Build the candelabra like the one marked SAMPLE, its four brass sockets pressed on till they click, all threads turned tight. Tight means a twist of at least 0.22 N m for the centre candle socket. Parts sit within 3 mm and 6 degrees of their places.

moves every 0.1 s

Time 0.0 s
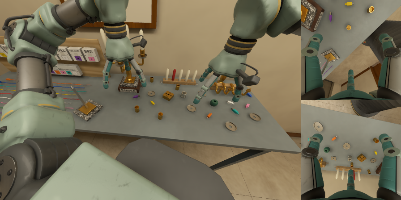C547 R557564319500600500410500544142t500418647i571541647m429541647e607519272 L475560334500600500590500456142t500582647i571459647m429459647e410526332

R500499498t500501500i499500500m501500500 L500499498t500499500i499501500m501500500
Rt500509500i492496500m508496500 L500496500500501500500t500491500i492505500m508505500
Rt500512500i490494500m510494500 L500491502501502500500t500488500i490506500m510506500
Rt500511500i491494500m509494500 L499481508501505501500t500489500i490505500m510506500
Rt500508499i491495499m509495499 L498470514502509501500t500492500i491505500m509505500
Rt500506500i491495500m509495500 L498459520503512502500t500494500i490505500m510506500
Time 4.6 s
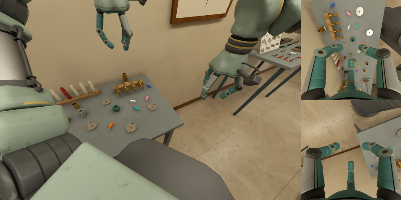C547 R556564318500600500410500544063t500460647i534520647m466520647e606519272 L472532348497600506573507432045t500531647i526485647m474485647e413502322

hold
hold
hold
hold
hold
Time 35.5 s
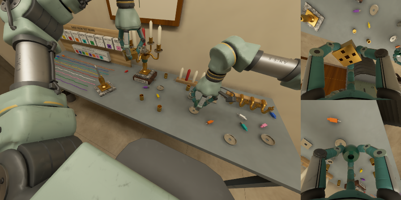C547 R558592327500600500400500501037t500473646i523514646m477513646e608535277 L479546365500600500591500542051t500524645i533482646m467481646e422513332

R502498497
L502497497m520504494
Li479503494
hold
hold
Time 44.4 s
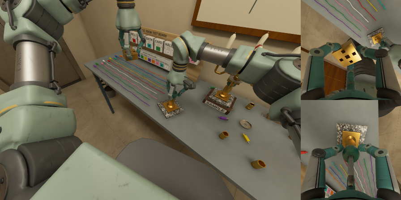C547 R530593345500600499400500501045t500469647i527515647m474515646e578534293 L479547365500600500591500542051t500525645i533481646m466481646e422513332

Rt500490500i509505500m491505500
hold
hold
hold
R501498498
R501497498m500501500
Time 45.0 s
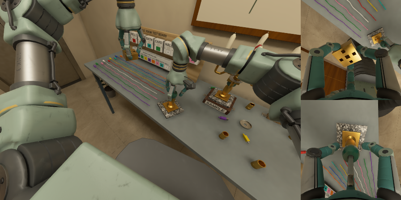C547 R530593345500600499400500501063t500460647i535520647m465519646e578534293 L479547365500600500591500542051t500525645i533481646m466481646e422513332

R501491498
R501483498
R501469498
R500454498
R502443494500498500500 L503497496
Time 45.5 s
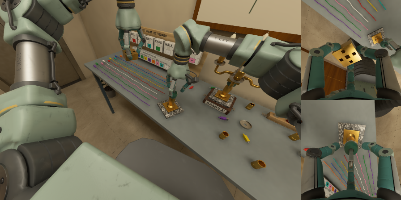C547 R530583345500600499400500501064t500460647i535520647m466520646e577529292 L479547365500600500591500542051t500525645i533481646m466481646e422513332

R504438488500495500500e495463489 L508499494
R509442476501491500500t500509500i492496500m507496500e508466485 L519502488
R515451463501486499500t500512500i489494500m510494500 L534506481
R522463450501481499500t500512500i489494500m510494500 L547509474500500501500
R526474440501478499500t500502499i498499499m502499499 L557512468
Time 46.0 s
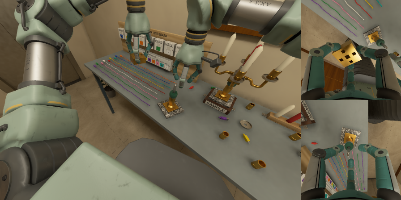C547 R535563334501600501401501484041t500472647i525514647m475515647e583515285 L490549360499600501591500542051t500525645i533481646m466481646e428514335

R528481435501476499500t500506498i492496497m507496498 L562514465499500501500
R528486432501476499500t500501500i498499500m501499500 L564515464
R527488433501476498500t500507499i492496498m507496498 L563518465
R526489435501477498500t500509497i489494496m511494496 L561521465500500501500
R523490444501480498500t500500501i500500501m500500501 L559525467e557522511
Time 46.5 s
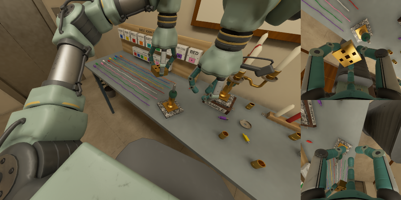C547 R545558309502600504411504454023t500480644i516509643m483510644e601510272 L514557347498600500591502542051t500525645i533481646m466481646e446518340

R518493456500484499500t500503499i496498499m504498499 L556527468e556525509
R512495470500489499500t500495502i506503503m495503503 L549525472499500500500e549523506
L537520478
R502498492 L524512486
L512505492500500500500
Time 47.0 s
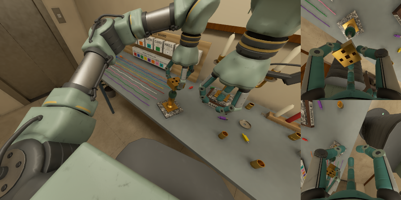C547 R549557300503600504418505443033t500475646i521512646m479513646e608509264 L530567338497600499591503542051t500525645i533481646m466481646e463526343

hold
hold
hold
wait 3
R499499500 L498497499
hold
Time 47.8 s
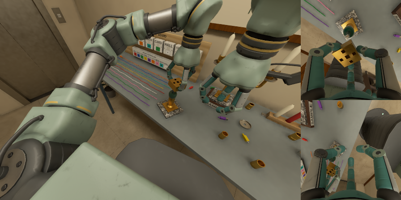C547 R549557300503600504418505443033t500475646i521512646m479513646e608509264 L531567338497600499591503542051t500525645i533481646m466481646e465526343

L498497499
R499499499
L499497499
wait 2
L500498502
L500498507501500498500
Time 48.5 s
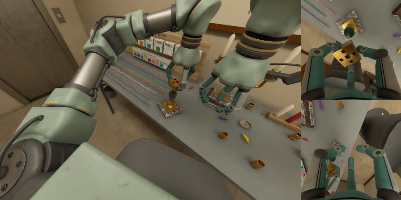C547 R549557300503600504418505443033t500475646i521512646m479513646e608509264 L531567338497600500591502542051t500525645i533481646m466481646e465526343

L500498514501500497500
L500499520502500495500
L500500521502500495500
L500503519502500496500
L500504513501500497500
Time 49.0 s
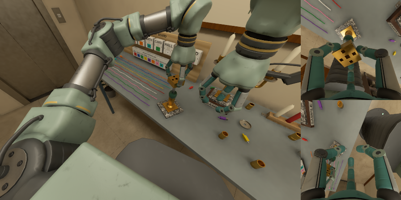C547 R549557300503600504418505443033t500475646i521512646m479513646e608509264 L531569346503600502591496542051t500525645i533481646m466481646e462528343

L501506507
L500508502
L500509499
L500508498
L500505498
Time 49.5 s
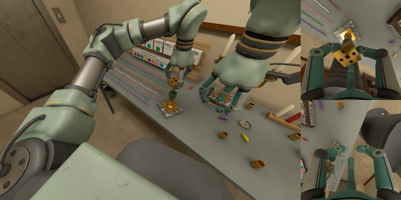C547 R549557300503600504418505443033t500475646i521512646m479513646e608509264 L532573347504600502591495542051t500525645i533481646m466481646e461531344

hold
hold
L499498499i480504494
hold
hold
L499501499i479505493
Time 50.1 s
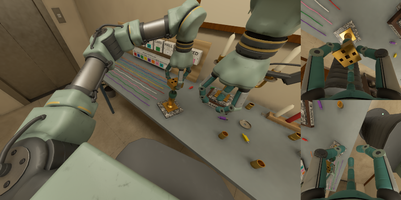C547 R549557300503600504418505443033t500475646i521512646m479513646e608509264 L531574347504600502591495542051t500525645i533481646m466481646e461532345

L499506499
L499514499500499500500
L500520499i480504494
L500522499
L500521499500499500500
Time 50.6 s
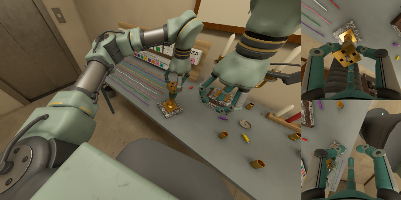C547 R549557300503600504418505443033t500475646i521512646m479513646e608509265 L531581347504600502590495543051t500524645i532481646m466480646e461537346

L500515499
L499510499i479504493
Li479504494
hold
Li480504494
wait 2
L500500499i490502498m511502498
Lt500500501i500500501m501500500
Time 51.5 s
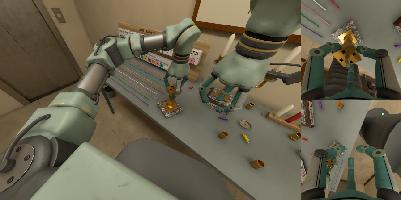C547 R549557300503600504418505443033t500475646i521512646m479513646e608509265 L531585348504600502590495543052t500524646i533481646m465480646e460540346

Lt500502500i501499500m499499500
Lt500503500i502498500m498499500
Lt500505500i503498500m497498500
Lt500513500i507496500m493496500
Lt500522501i513492500m486492500
Lt500523501i513492500m487492500
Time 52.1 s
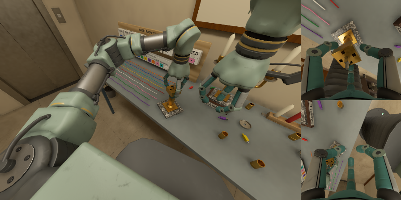C547 R549557300503600504418505443033t500475646i521512646m479513646e608509265 L531585348504600502590495543072t500538646i540477647m458476647e460540346

Li508495500m492496500
Li502499500m499500500
Lm503502500
Lt500501500
L500498498m502501500
L500497498
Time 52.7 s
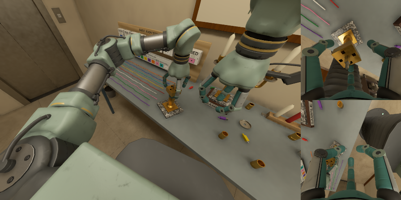C547 R549557300503600504418505443033t500475646i521512646m479513646e608509265 L531585348504600502590495543092t500554647i547473647m453473647e460540346

L500491498
L499482499
L499469497501501500500
L497454494501502500500
L494443488502507500500t500493500i493504500m507504500e501462491
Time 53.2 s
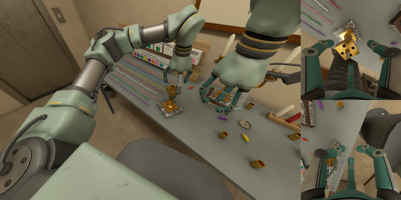C547 R549557300503600504418505443033t500475646i521512646m479513646e608509264 L531575347504600502591495542092t500553647i547473647m453473647e460534345

L490437480503512500500t500489500i490506500m510506500e497459489
L487437473504517500500t500489500i490506500m510506500
L485439468505520500500t500488500i490506500m510506500
L485447469505519500500t500488500i489506500m511506500
L488459475504515500500t500487500i489506500m511506500
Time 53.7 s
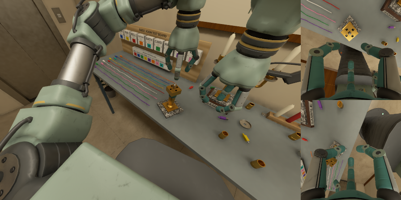C547 R549556300503600504418505443033t500475646i521512646m479513646e608509265 L526551337506600507598493520057t500535647i532481647m468482647e458517340

L492473483503510500500t500488500i489506500m511506500
L496486490501506500500t500494500i495503500m505503500
Lt500495500i495503500m505503500
L499497498t500497499i497502499m503502499
Lt500493498i491505497m508505497
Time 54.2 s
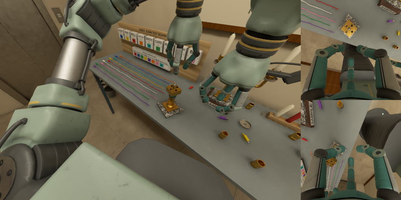C547 R549557300503600504418504443033t500475646i521512646m479513646e608509265 L525547334507599508599492512036t500525647i523487647m477487646e456512338

Lt500499500i498501500m502501500
R499499498
Lt500503501 B500496499
B500490497
B500482495
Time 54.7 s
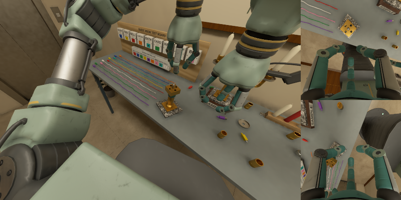C547 R549556300503600504418505443033t500475646i521512646m479513646e608509265 L525546334507599508599492513033t500525647i521488647m479488647e456512338

B500474492
R504499497500500501500 B501466490
B501459488
B500454486
B500448484
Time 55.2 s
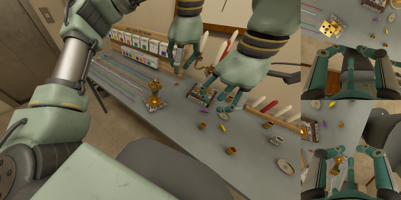C547 R549557300502600504418504443033t500475646i521512646m479513646e606509266 L525547334506599508599493513033t500525647i521488647m479488647e454512338

B500443483
B500438482
B500435481
B500432479
B500430479
